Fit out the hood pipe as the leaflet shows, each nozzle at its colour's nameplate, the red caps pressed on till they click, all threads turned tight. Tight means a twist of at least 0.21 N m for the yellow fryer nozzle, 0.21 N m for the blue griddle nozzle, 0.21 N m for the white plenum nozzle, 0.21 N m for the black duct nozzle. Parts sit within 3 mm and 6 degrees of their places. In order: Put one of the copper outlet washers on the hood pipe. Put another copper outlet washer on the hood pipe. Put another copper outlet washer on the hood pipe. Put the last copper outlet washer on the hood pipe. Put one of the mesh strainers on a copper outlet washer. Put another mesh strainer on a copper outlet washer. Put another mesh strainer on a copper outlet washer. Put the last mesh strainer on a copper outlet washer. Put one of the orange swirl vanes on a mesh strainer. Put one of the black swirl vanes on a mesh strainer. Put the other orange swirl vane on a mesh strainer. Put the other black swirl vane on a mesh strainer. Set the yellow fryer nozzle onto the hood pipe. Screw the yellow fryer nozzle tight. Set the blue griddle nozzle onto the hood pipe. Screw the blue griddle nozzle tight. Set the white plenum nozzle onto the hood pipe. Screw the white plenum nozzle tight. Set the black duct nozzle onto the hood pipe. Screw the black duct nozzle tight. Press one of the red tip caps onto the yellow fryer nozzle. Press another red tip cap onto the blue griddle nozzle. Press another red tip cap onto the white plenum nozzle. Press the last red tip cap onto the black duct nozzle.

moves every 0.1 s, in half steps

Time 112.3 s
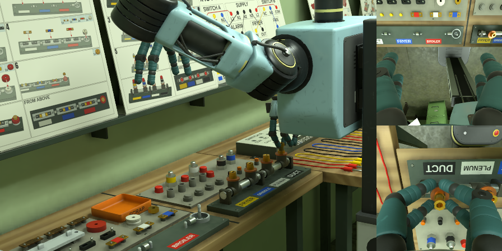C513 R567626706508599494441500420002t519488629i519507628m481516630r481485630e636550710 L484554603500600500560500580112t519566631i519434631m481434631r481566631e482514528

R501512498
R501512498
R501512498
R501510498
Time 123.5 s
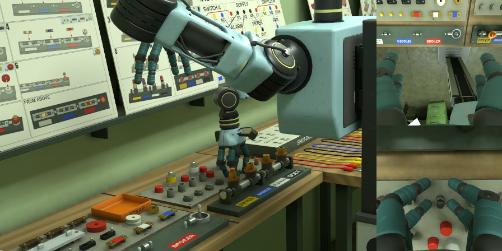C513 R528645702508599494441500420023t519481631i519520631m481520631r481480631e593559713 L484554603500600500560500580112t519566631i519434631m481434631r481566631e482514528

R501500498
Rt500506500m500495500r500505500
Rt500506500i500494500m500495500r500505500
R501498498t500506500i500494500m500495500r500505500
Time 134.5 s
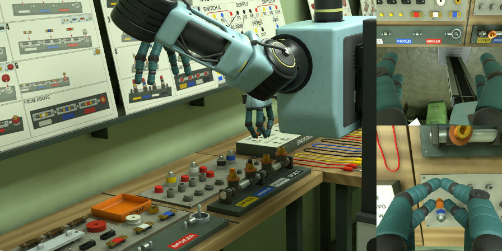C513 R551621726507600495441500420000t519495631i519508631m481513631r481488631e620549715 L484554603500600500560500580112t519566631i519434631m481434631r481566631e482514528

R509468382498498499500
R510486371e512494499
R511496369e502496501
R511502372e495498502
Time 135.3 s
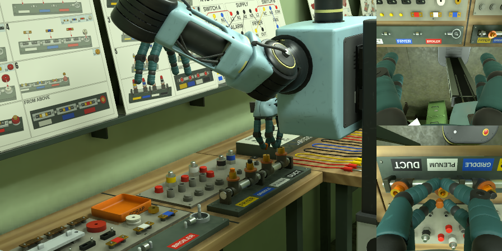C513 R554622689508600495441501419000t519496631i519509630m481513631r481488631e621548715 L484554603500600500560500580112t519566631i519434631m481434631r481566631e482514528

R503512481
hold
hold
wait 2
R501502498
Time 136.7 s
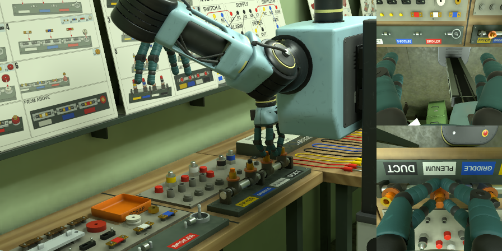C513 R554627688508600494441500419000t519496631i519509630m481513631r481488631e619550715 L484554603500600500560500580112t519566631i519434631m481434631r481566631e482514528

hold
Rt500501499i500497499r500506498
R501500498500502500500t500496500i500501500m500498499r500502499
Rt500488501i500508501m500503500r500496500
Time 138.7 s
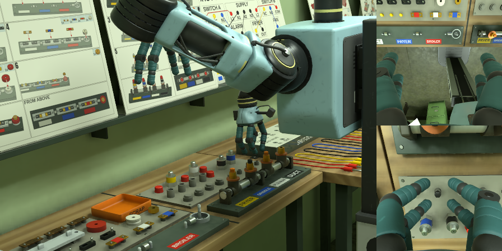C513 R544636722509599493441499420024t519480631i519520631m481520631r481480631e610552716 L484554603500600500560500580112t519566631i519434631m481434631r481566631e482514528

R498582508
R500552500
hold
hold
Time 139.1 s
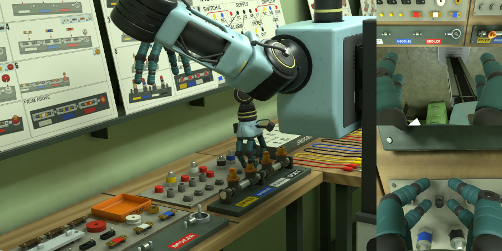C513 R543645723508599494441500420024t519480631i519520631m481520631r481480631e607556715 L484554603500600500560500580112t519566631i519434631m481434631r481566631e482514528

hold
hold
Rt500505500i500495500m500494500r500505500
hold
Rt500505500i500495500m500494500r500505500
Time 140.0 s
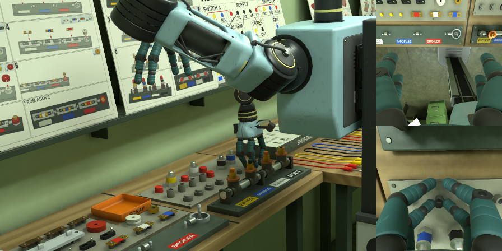C513 R543645723508600494441500420006t519489631i519512631m481513632r481486632e607556715 L484554603500600500560500580112t519566631i519434631m481434631r481566631e482514528

Rt500505500i500495500r500500499
Rt500505500i500495500
Rt500501500i500498499m500495499r500504499
Rt500503498i500494497m500490497r500509497
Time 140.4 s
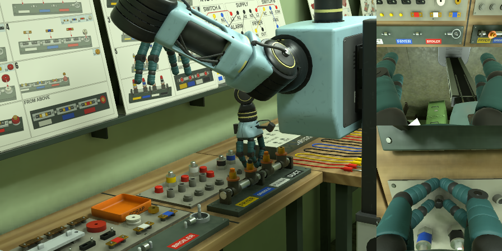C513 R543645723508600494441500420000t519494631i519508632m481513632r481485631e607556715 L484554603500600500560500580112t519566631i519434631m481434631r481566631e482514528

Rt500502498i500495497m500491497r500508498
Rt500501499i500497498m500493498r500506498
hold
hold
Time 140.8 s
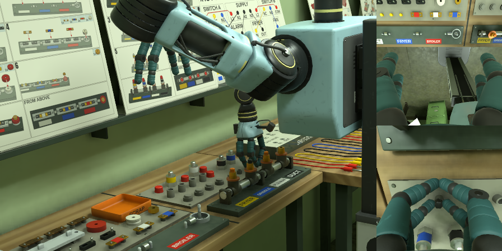C513 R543645723508600494441500420000t519493631i519507630m481512632r481486631e607556715 L484554603500600500560500580112t519566631i519434631m481434631r481566631e482514528

R503492499i500497499
R503482499
R503464499
R501446498e510478503
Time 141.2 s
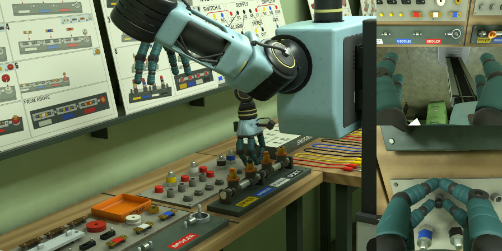C513 R544642723508600494441500420000t519493631i519507630m481512632r481486631e608555715 L484554603500600500560500580112t519566631i519434631m481434631r481566631e482514528

R501422498e514470503
R505404494e526464502
R524400483e540466500
R544408468
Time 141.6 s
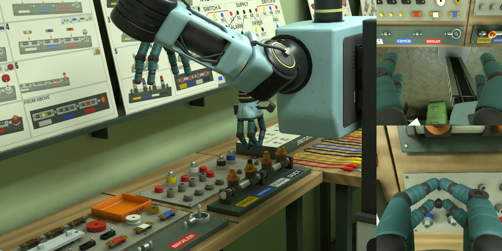C513 R545628722507600494441500420000t519493631i519507630m481512632r481486631e613550716 L484554603500600500560500580112t519566631i519434631m481434631r481566631e482514528

R568434451
R585462439
R592488436
R588504438
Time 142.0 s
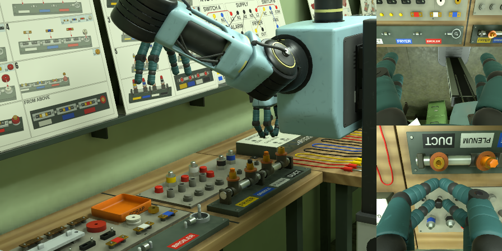C513 R557619713507600495441500420000t519493631i519507630m481512632r481486631e628548713 L484554603500600500560500580112t519566631i519434631m481434631r481566631e482514528

R569518449
R550526462
R528522478
hold
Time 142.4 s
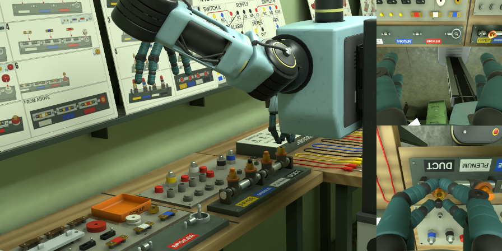C513 R567623706507600494441500420000t519493631i519507630m481512632r481486631e637549709 L484554603500600500560500580112t519566631i519434631m481434631r481566631e482514528

hold
hold
hold
R500500496
hold
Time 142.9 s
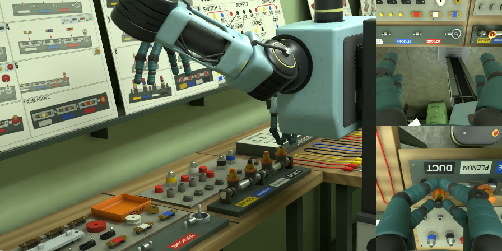C513 R568623706508600494441500420000t519493631i519507630m481512632r481486631e637549709 L484554603500600500560500580112t519566631i519434631m481434631r481566631e482514528

R497502496
R499504497
R499506497
R501508498
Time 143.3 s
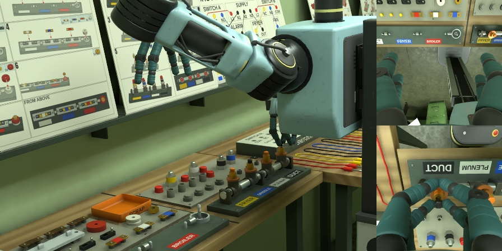C513 R567624705508600494441500420000t519493631i519507630m481512632r481486631e637549709 L484554603500600500560500580112t519566631i519434631m481434631r481566631e482514528

R501512498
R501514498
R501514498
hold
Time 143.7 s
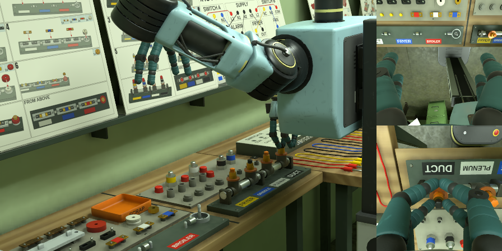C513 R567626705508600494441500420000t519493631i519507630m481512632r481486631e636550710 L484554603500600500560500580112t519566631i519434631m481434631r481566631e482514528

hold
hold
hold
Rt500500499i500498499m500495497r500505498
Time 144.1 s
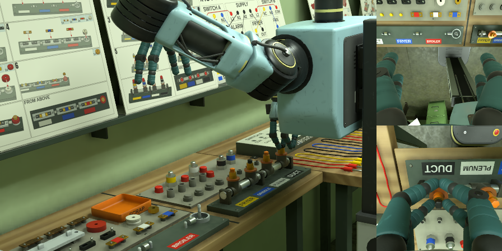C513 R567627705508600494441500420000t519493631i519507630m481512632r481486631e636550710 L484554603500600500560500580112t519566631i519434631m481434631r481566631e482514528

Rt500493500i500506500m500502498r500499499
Rt500484501i500515501m500511500r500491500
Rt500481501i500520501m500515500r500487500
hold
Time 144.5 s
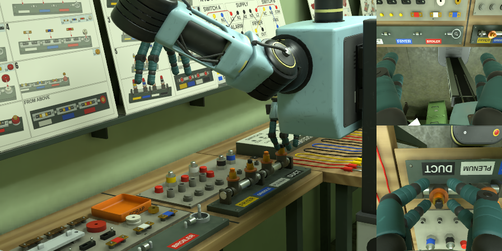C513 R567627705508600494441500420029t519476631i519522631m481522631r481477631e636550710 L484554603500600500560500580112t519566631i519434631m481434631r481566631e482514528

hold
hold
R499496497
R490478497
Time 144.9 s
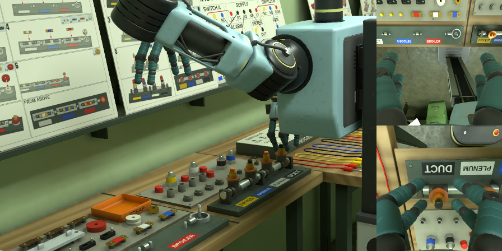C513 R567627705508600494441500420038t519473631i519527631m481527631r481473631e636550710 L484554603500600500560500580112t519566631i519434631m481434631r481566631e482514528

R474460494500498500500
R443458490500490504500
R413468486502482510500
R388480483503476513500e405488529
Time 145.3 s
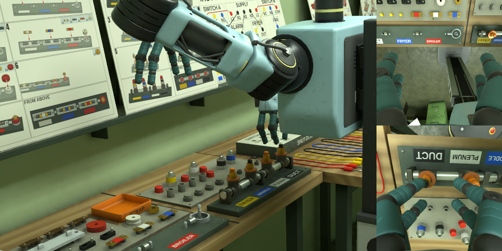C513 R556620704505600495446498416039t519473631i519527631m481527631r481473631e630549712 L485554603500600500560500580112t519566631i519434631m481434631r481566631e482514528

R375490479502474514500e390488524
R368494478502472514500
R367496477504472515500
R367494477504474515500
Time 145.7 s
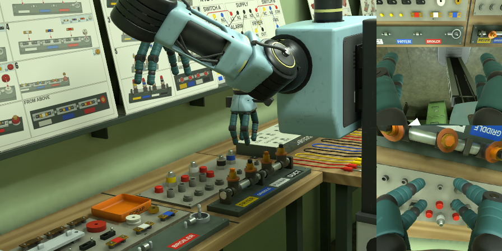C513 R533619701499600496461496408039t519473631i519527631m481527631r481473631e610547716 L484554603500600500560500580112t519566631i519434631m481434631r481566631e482514528

R367494477505474516500
R367496477505474516500
R367496477505474516500e392502476
R367498477505472516500e392502467
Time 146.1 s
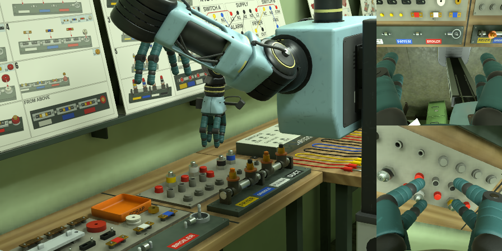C513 R509619697492600498476496403039t519473631i519527631m481527631r481473631e590548714 L484554603500600500560500580112t519566631i519434631m481434631r481566631e482514528

R368500478507472517500
R376506481508470520500
R385516484509470518500
R398540490508478515500
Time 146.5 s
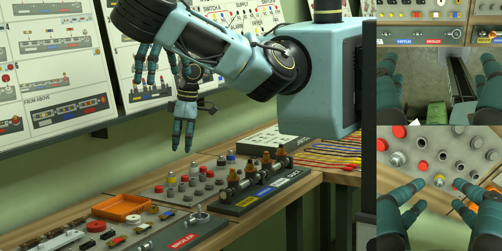C513 R487621694483599500494498400039t519473631i519527631m481527631r481473631e573550706 L484554603500600500560500580112t519566631i519434631m481434631r481566631e482514528

R409562495
R433572501
R458566504
R482544505
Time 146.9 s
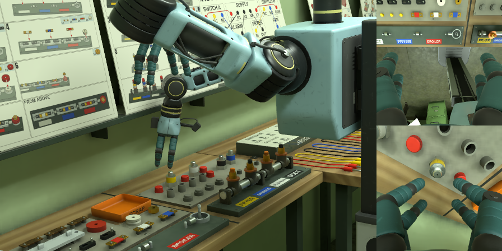C513 R476632694481598500497500400039t519473631i519527631m481527631r481473631e561558697 L484554603500600500560500580112t519566631i519434631m481434631r481566631e482514528

hold
R503506504
hold
hold
hold
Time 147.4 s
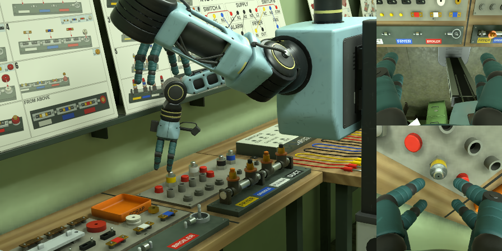C513 R476634695480598501497500400039t519473631i519527631m481527631r481473631e561560696 L484554603500600500560500580112t519566631i519434631m481434631r481566631e482515528

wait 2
R504500500
hold
R504500502
R504498502
hold
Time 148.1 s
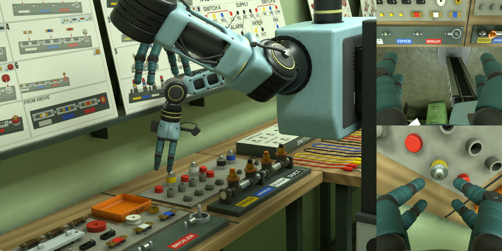C513 R476634695480598501497500400039t519473631i519527631m481527631r481473631e561560696 L484554603500600500560500580112t519566631i519434631m481434631r481566631e482515528

hold
R503516499
R503534499
R503546499
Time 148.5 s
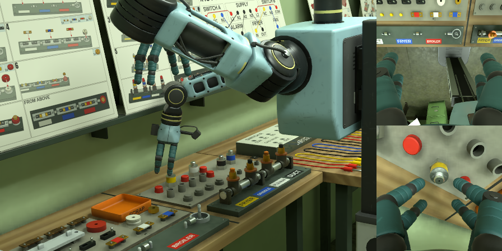C513 R476637695480598501497500400039t519473631i519527631m481527631r481473631e561561695 L484554603500600500560500580112t519566631i519434631m481434631r481566631e482515528

R504544502e485520481
R504530502500500500500
hold
hold
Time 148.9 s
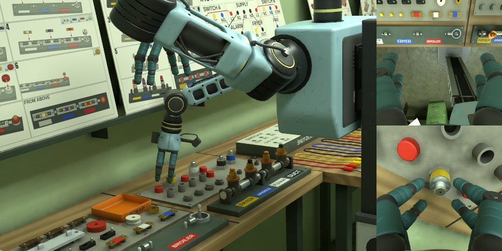C513 R476643695480598501497500400039t519473631i519527631m481527631r481473631e559563693 L484554603500600500560500580112t519566631i519434631m481434631r481566631e482514528

hold
hold
Rt500511500i500489500m500489500r500511500
Rt500504499i500494499m500494499r500506499
Rt500504500i500496500m500496500r500504500
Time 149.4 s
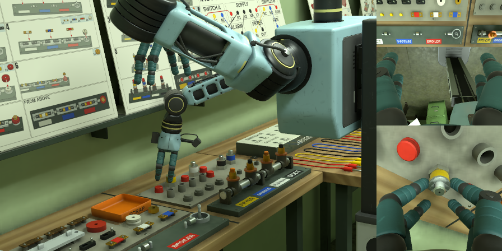C513 R476643695480598501497500400028t519478631i519522631m481521631r481479631e559563693 L484554603500600500560500580112t519566631i519434631m481434631r481566631e482514528

Rt500502500i500499500m500498500r500503500
Rt500506499i500491498m500492498r500508498
Rt500511497i500483495m500485495r500515495
Rt500513495i500479492m500482493r500518493
Rr500513494
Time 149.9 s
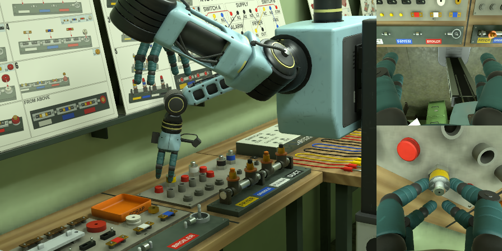C513 R476643695480598501497500400023t519481631i519520631m481509627r481491627e559563693 L484554603500600500560500580112t519566631i519434631m481434631r481566631e482514528

Rt500514495i500479492m500491497r500508497
Rm500494498
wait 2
R503472499t500513496i500480492m500495498r500505498
R504442497
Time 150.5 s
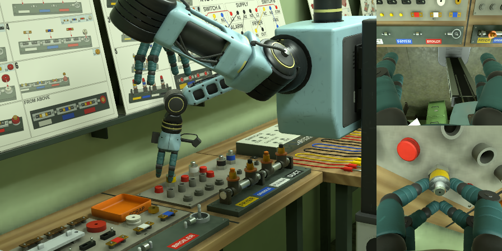C513 R476642695480598501497500400023t519481630i519520631m481506627r481494627e560563693 L484554603500600500560500580112t519566631i519434631m481434631r481566631e482514528

R509408495t500512496i500481493m500496498r500504498
R516386490r500503498
R535384475500498500500t500511497i500482494m500497499r500502499e530438539
R550398458498494499500m500498499e541440540
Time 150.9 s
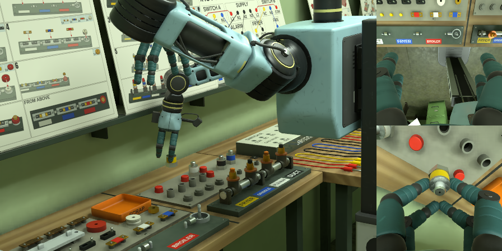C513 R478625693480598501497501400023t519481631i519520631m481506627r481493627e564554700 L484554603500600500560500580112t519566631i519434631m481434631r481566631e482514528

R563430444499482497500
R568458438500468496500t500510497i500483494
R576480426500458496500i500484495m500499500r500501500
R585490417499454497500t500509497i500485495m500500499
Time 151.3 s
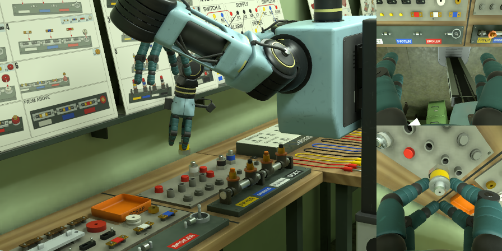C513 R489615683480598499512501401023t519481631i519520631m481506627r481493627e572548706 L484554603500600500560500580112t519566631i519434631m481434631r481566631e482514528

R594496408499452497500m500501500r500500501e541494525
R599498406499452497500t500508497i500486495r500499500e538490518
R599498408499452497500
R594500412496454498500
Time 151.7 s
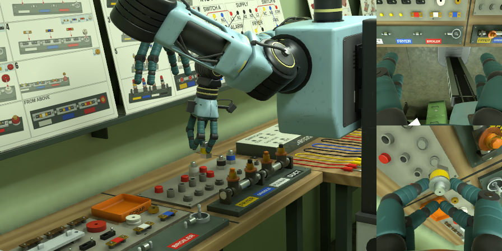C513 R505615667482598494539502408023t519481631i519520631m481508627r481492627e579546709 L484554603500600500560500580112t519566631i519434631m481434631r481566631e482514528

R582502424496456498500t500509497i500484494m500498499r500502499
R568506438498460499500t500511496i500482493m500496498r500504498
R556512449498472499500i500481493m500495498r500505498
R545518458
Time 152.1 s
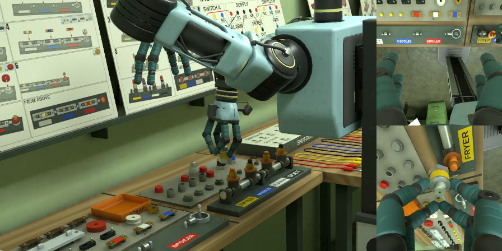C513 R516615656483598489558501419023t519481631i519520631m481507627r481493627e582547711 L484554603500600500560500580112t519566631i519434631m481434631r481566631e482514528

R532514471
hold
R507502495
hold
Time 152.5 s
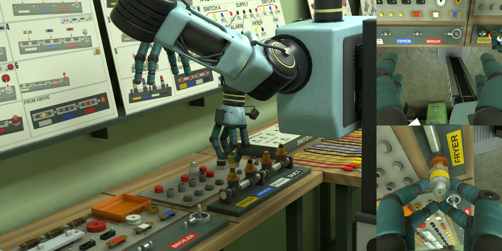C513 R520618651484598488561500421023t519481631i519520631m481506627r481493627e582549711 L484554603500600500560500580112t519566631i519434631m481434631r481566631e482514528

hold
hold
R502504501
R500510500
R500522500
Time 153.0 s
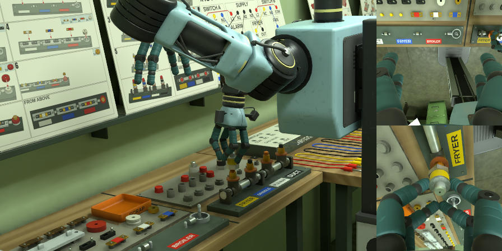C513 R520619651484598488561500421023t519481631i519520631m481506627r481493627e582549711 L484554603500600500560500580112t519566631i519434631m481434631r481566631e482514528

R500528500e493508496
R503522499
R503510499
hold
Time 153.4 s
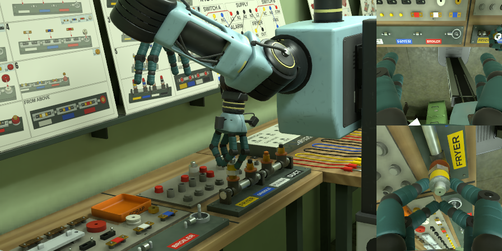C513 R520623651484598488561500421023t519481631i519520631m481506627r481493627e581550710 L484554603500600500560500580112t519566631i519434631m481434631r481566631e482514528

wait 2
R503502499
R503508499
R503512499
R503510499
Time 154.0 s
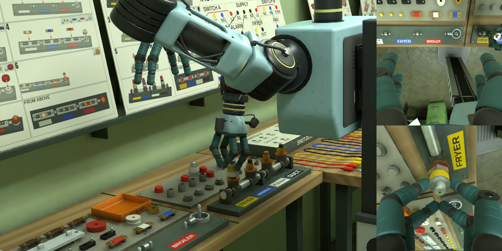C513 R520624651484598488561500421023t519481631i519520631m481506627r481493627e581551710 L484554603500600500560500580112t519566631i519434631m481434631r481566631e482514528

R503506499
hold
R503498499
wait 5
R502500501500508500500
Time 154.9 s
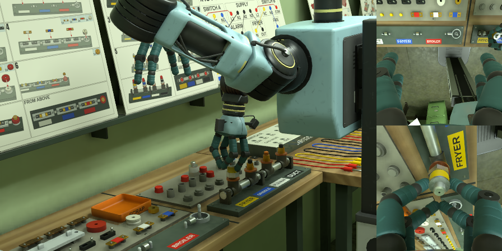C513 R520624651484598488561500421023t519481631i519520631m481506627r481493627e581551710 L484554603500600500560500580112t519566631i519434631m481434631r481566631e482514528

R500500504500546500500t500512496i500480492r500504498
R497500510500588500500
R497500514500620500500
R498500517500632500500
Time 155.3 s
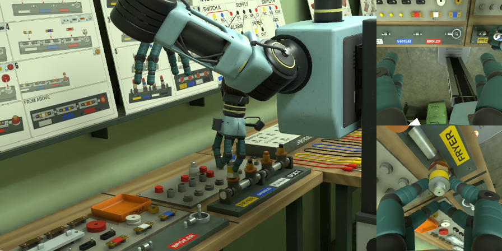C513 R520624653481598495524500403023t519481631i519520631m481506627r481493627e581552710 L484554603500600500560500580112t519566631i519434631m481434631r481566631e482514528

R503500517500636500500e480512490
R505500516502638501500
R508500515502638501500
R511500514502638501500
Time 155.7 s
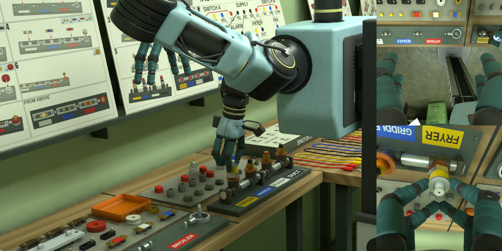C513 R520625656484598511445500417022t519481631i519519631m481506627r481493627e577555708 L484554603500600500560500580112t519566631i519434631m481434631r481566631e482514528

R514500512500638500500m500495498r500505498
R516500508500638500500e479526483
R518498504500638500500e483522485
R517498502502638501500e486522487
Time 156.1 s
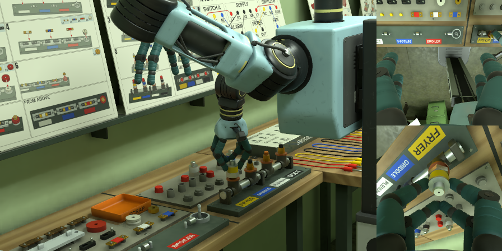C513 R523625658498598519401501484023t519480631i519519631m481506627r481493627e573560705 L484554603500600500560500580112t519566631i519434631m481434631r481566631e482514528

R519500498502636501500e492524489
R518500495502636501500
R515500492500638500500
R514500489500638500500
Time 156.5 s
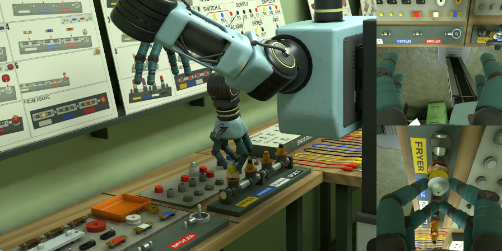C513 R526625657513598515421500562022t519480631i519519631m481506627r481493627e573565704 L484554603500600500560500580112t519566631i519434631m481434631r481566631e482514528

R512500486500638500500
R508500484502638501500e515524501
R504500482502638501500e517522502
R502500483500630500500e522518506
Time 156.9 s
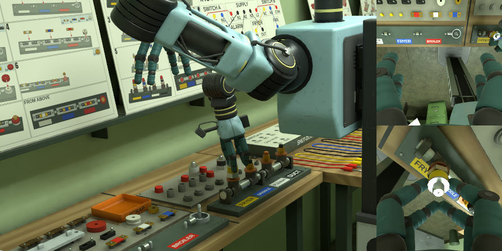C513 R528625654520598502492500600022t518480631i519519631m481506627r481493627e575569703 L484554603500600500560500580112t519566631i519434631m481434631r481566631e482514528

R501500489500592500500
hold
hold
hold
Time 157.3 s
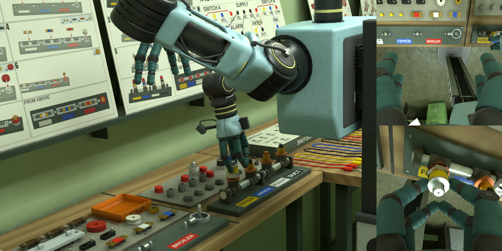C513 R528625653519598494532500595022t518480631i519519631m481506627r481493627e577571704 L484554603500600500560500580112t519566631i519434631m481434631r481566631e482514528

hold
Rt500510497i500486495m500497498r500503498
R502500501499502502500t500503499i500495498m500499499r500501499
Rt500499500i500501500m500501500r500499500
Rt500497500i500503500m500503500r500497500
